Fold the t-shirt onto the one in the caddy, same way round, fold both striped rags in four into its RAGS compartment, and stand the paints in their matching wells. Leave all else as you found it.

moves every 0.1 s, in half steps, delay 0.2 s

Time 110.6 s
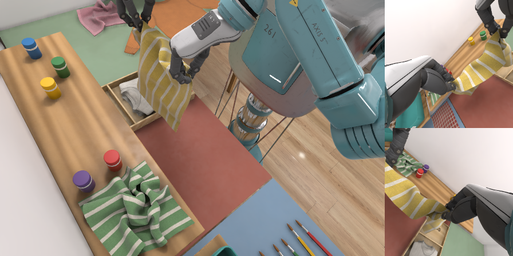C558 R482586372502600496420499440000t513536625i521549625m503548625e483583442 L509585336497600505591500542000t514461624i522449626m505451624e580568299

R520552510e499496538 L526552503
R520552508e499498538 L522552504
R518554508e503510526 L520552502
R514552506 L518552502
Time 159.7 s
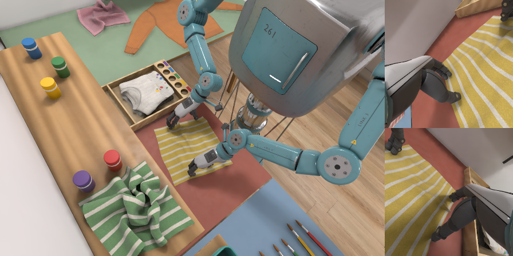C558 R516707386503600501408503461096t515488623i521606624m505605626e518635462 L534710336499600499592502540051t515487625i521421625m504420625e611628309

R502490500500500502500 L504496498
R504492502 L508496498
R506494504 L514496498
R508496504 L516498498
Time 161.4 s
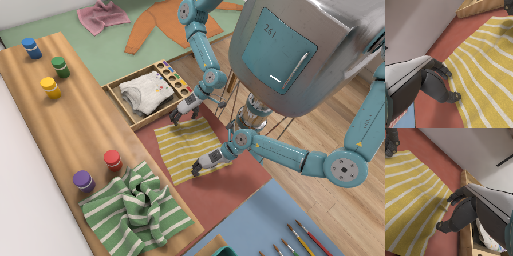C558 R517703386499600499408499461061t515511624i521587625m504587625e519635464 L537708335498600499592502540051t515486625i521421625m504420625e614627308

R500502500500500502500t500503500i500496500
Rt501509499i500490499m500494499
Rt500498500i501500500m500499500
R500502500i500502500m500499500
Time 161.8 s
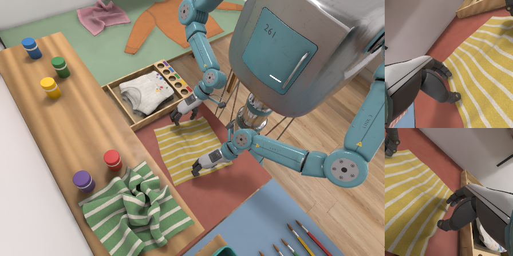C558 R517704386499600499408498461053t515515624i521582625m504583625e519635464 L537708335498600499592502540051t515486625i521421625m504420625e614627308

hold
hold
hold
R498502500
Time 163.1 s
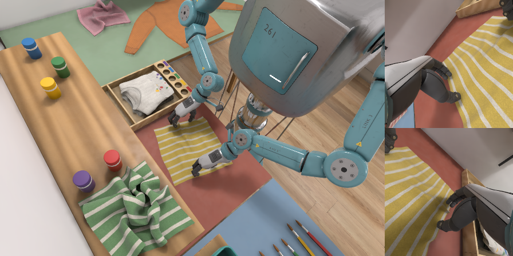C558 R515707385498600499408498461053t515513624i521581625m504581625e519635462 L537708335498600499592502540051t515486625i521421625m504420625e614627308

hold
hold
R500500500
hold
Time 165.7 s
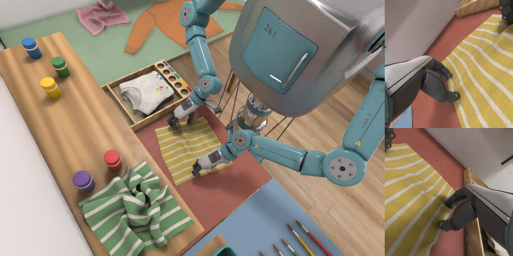C558 R514710385499600499408499461046t514515625i521575625m504576625e520636461 L537710335499600499592502539043t514484624i521426625m504425625e614628309

Rt501505500i500495500m500495500 L500508498i500505500m500504500
Rt501505500i500495500m500495500 Lt500495500i500505500m500504500
Rt501506500i500495500m500495500 Li500505500m500504500
Rt501506500i500494500m500495500 L500506498t501494500i500505500m500504500
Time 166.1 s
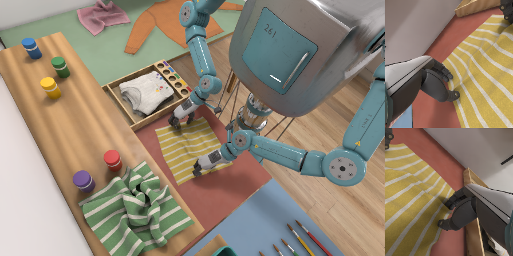C558 R514710385499600499408498461038t514517625i521569626m504570625e520636462 L537710335498600499592502539036t515482624i521432625m504430625e614628309

R498506500t501506500i500494500m500495500 Lt501494500i500505500m500504500
Rt501506500i500494500m500495500 Lt501494500i500506500m500504500
Rt500507500i500494500m500495500 L502506500t501494500i500506500m500504500
Rt500507500i500494500m500495500 Lt500494500i500506500m500504501
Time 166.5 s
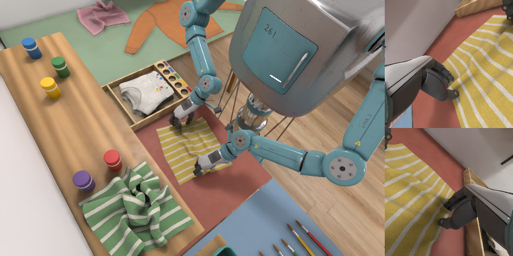C558 R514710385499600499408498461028t515520625i521562626m504564625e520636462 L537710335498600499592502539027t515478625i521437626m504436625e614628309

Rt500507500i500494500m500495500 Lt500494500i500506500m500504501
Rt501507500i500494500m500495500 Lt500494500i500506500m500505500
Rt501507499i500493499m500495500 L502508498t501494500i500507500m500506500
R500506502t501507500i500493499m500495500 Lt501494500i500507499m500506500
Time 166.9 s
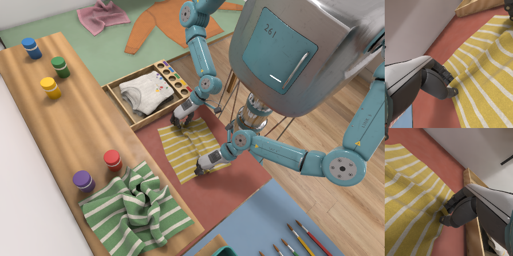C558 R514710385499600499408498461015t514526625i521556626m504557625e520636461 L537710335498600499592502539016t515473625i521444626m504440626e614628309

Rt500507500m500495500 L502508500t501493500m500505500
Rt500506500i500496499m500495500 Lt500493500i500504499m500506500
Rt501504499m500499500 Lt501492500m500505500
Rt502515496i499492497m500496498 Lt501491499m500505499
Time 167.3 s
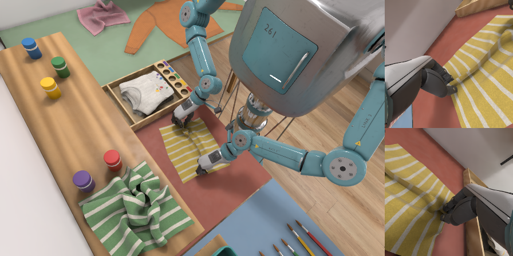C558 R514710385498600498408498461004t515532625i521549625m504552626e520636462 L537710335498600499592502540003t515468625i521452625m504448626e614628309

Rt503525491i498484493m501493496 L502508498t501490497i500504498m500503498
Rt504532486i497480489m501490494 Lt503478492i498511495m500506496
Ri497480490 L500506498t504468487i497517492m501509495
Rm500491495 Lt505464485i498518491m501510495
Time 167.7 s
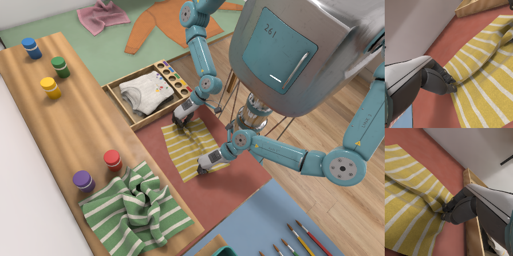C558 R514710385498600498408498461000t514534625i521548625m504549625e520636462 L537710335498600499592502539000t514466626i521452625m504452626e614628309

R498508502
L500508498
Rt504532486
R500506502
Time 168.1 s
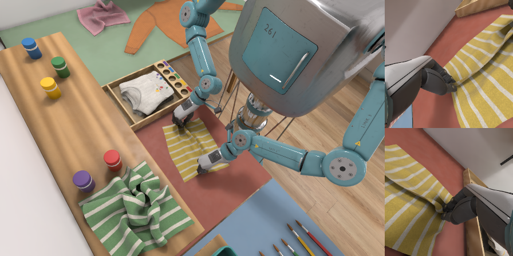C558 R514710385498600498408498461000t514534625i522547624m505549625e520636462 L537710335498600499592502539000t514465626i521453625m505453625e614628309

hold
Rm500490495 L502506498
R500508502
hold
hold
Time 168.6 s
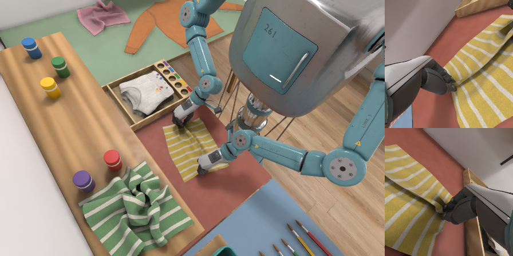C558 R514710385498600498408498461000t514534625i522546624m508549625e520636462 L537710335498600499592502539000t514465626i521452625m504453625e614628309

R498506502 L500508498
hold
hold
R500508502
hold
hold
L502506498
R500506502
hold
L502508498
hold
R498508502
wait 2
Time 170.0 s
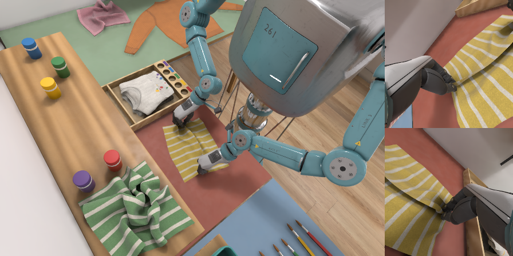C558 R514710385498600498408498461000t514534625i522546624m508549625e520636462 L537710335498600499592502539000t514465626i521452625m504453625e614628309

R500502502 L502502498
R500494502 L502496498498500502500
R498486502 L500486498
R498476502500498502500 L500476500
R498470500 L498470500500498502500
R498468498500498502500 L498470498
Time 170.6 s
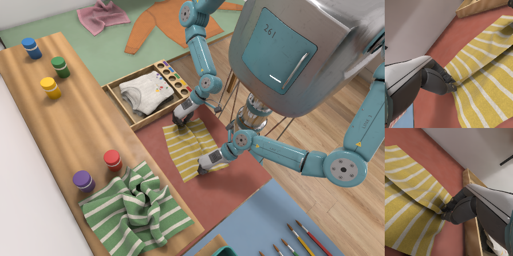C558 R514708385498600499408498461000t514535625i522546624m508549625e520636462 L537709335497600499592503539000t514465626i521452625m504453625e615628308

R498468498500498502500 L498468498498498502500
R496470500500498504500 L498468496498498502500
R494470500 L496470496
R494470498500500502500 L496470496498498502500
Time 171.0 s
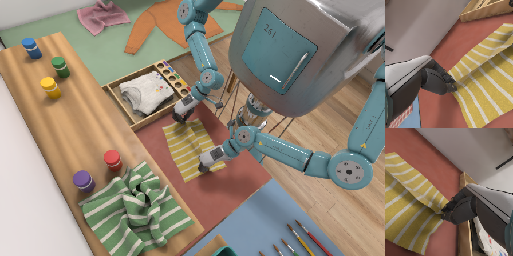C558 R514702385497600498409496459000t514535625i522546624m508549625e518635464 L537702335496600498591504541000t514465626i521452625m504453625e616626306

R494470498498500504500e488492500 L496470496498498504500e498488488
R494468498498500506500 L494470496498500506500
R490468498498500506500 L490468496496500506500
R486466496498500506500 L486466496496500506500
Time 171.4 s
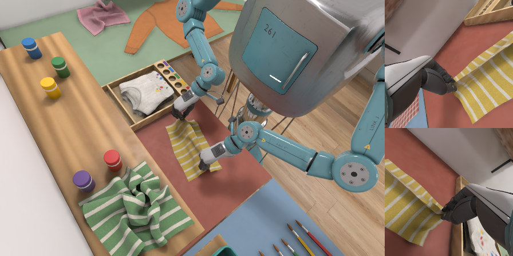C558 R513695384494600498409494459000t514535625i522546624m508549625e516633464 L536695334494600497591507542000t514465626i521452625m504453625e616624304

R484466494496500508500 L484466496498500506500
R482468494496500508500 L482468494498500506500
R482470494498500506500 L480470492496500508500
R480472492498500506500 L480472494496500508500
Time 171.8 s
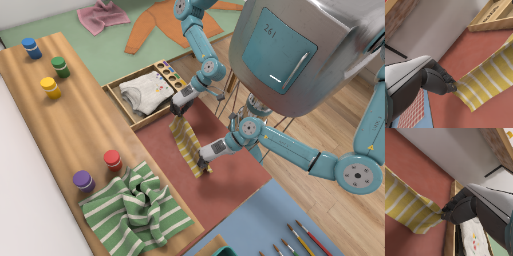C558 R510688384489599496410488459000t514535625i522546624m508549625e514632465 L533688333489599495590512541000t514465626i521452625m504453625e616622302

R478478492496500506500 L480478494496500506500
R478482492496500508500 L478482492496500506500
R478488492496500508500e488492496 L478488492498500506500
R478494492498500506500 L478494492498500508500
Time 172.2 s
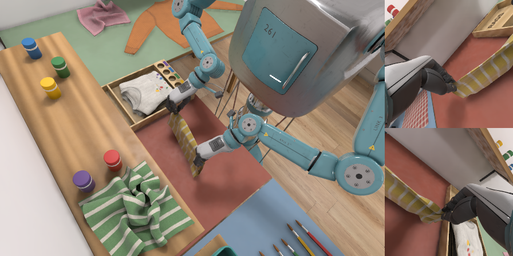C558 R505682382485599494410483459000t514535625i522546624m508549625e512630465 L528682331484598492590517541000t514465626i521452625m504453625e615622301

R478500492498500506500 L476498492496500508500
R478500490496500506500 L476500492496500506500e486498502
R476500490496500506500 L476500490496500506500
R474500491496500508500 L474500491498500506500
